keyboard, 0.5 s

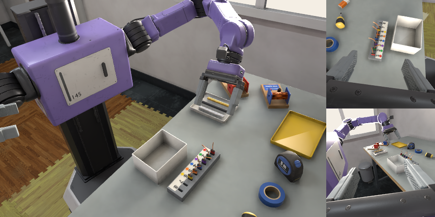R -395 415 477, 90 13 41, 42 -9 -90, 94. L 107 500 587, -35 72 -60, -78 12 61, 94. Camera 1452, -5 65 76, 100 7 0

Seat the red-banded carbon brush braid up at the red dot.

L> a1
